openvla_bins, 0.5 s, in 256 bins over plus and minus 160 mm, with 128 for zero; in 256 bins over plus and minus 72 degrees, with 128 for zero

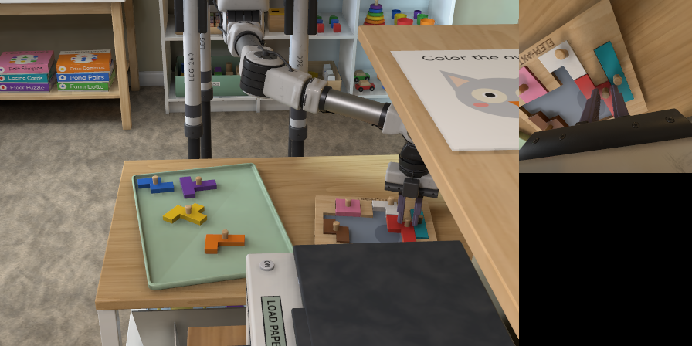R 323 98 1564, 0 87 50, 95 15 -26, 21. Base. Camera 903, 1 -87 -50

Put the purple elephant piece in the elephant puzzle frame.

109 89 114 128 128 128 66 128 128 128
